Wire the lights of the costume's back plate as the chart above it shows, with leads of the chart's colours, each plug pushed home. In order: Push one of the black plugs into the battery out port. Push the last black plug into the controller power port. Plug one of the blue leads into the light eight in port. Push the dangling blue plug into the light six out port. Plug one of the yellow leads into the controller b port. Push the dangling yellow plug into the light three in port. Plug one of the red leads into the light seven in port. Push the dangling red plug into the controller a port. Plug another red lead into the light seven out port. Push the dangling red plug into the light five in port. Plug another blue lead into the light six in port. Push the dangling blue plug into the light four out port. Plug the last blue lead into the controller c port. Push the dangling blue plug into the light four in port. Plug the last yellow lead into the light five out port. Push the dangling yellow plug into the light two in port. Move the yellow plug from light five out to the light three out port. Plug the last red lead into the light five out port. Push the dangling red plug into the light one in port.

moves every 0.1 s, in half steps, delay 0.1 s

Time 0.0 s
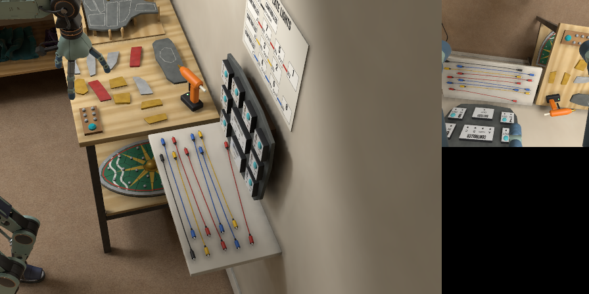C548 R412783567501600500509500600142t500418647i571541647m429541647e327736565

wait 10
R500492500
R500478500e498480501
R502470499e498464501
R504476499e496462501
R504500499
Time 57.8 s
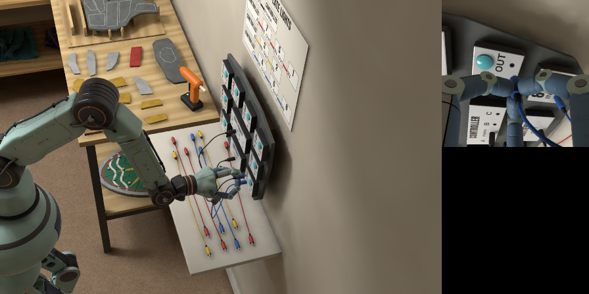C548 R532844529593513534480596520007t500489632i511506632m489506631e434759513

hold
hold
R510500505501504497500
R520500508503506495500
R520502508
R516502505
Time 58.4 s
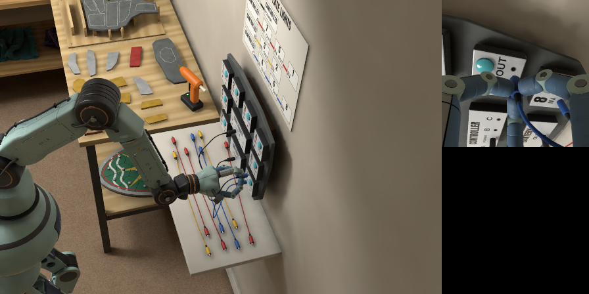C548 R535844530594511532482596521007t500490632i511506632m489506631e436761515

R516500503499500498500
R516500505
R519498506
R519500506
R521500508
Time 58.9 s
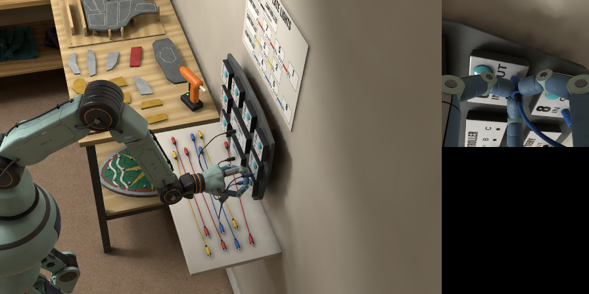C548 R539844531594510531483596521007t500490631i511506632m489506631e437763516

R523500507
R521500506t500514489m522490482
Ri479487481m520488482
hold
hold
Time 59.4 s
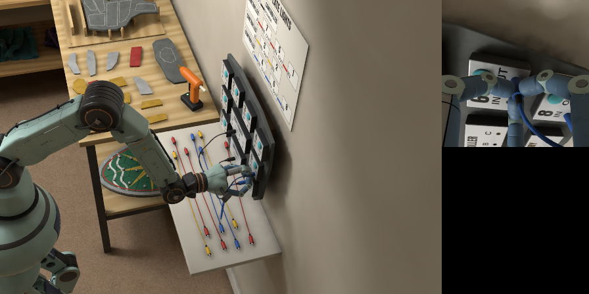C548 R540844531594510531483596521008t500490631i511507631m489507631e438764516

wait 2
R509502503t500509494i486492490m513492490
R503502503t500502499i497498499m503498499
R501500502t500498500i501501500m499501500
R498500501t500496500i503502500m497502500
R494500500t500492500i506504500m494504500
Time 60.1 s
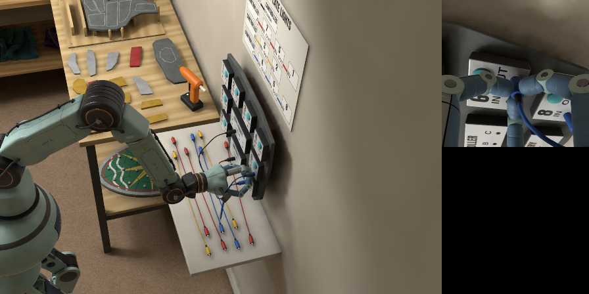C548 R540844531594510531483596521010t500489631i512507632m488507631e438763516

R489502497t500492501i506504501m493504501
R477500493i504503501m496502501
R465500488501500502500t500495501i503502501m497502501
R449498485502502506500
R432498480504506513500
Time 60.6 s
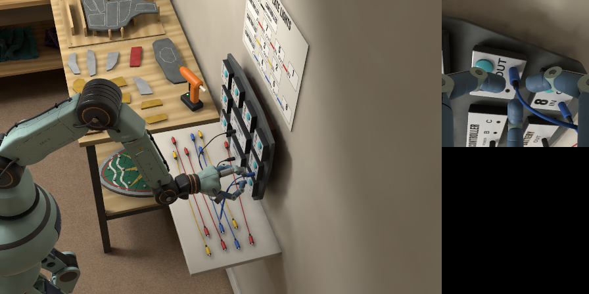C548 R534844529594511531482596522026t500479632i518511633m482511632e436761515

R421498478512516530500
R412500476522528548500
R409500479526536554500
R410504477526540554500
R419514470526542553500
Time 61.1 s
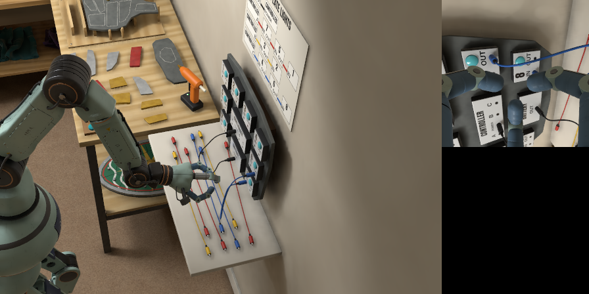C548 R511845523591540515458579544028t500478632i519511633m481511632e418745517

R427524463528544552500
R444536457527546550500
R459548452527548550500
R473554450526550548500
R483558449526552548500
